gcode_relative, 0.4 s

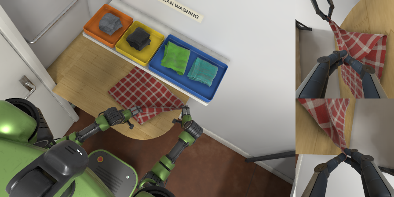R 643 -205 106, 78 44 -45, 38 23 89, 0, tips 0 -5 146, 12 6 149, -12 4 147. L 486 15 106, 80 -41 -44, -40 20 -90, 0, tips 0 5 146, 12 -3 148, -12 -5 148. Base. Camera 115 -107 1284, 36 9 -93, 51 -85 11

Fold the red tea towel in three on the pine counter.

T1 G91 G1 X-31.0 Y21.8 Z45.8 A1.8 B-3.3 C-11.3 S0.0
T2 G91 G1 X6.6 Y43.8 Z46.0 A-1.7 B-2.9 C-7.3 S0.0
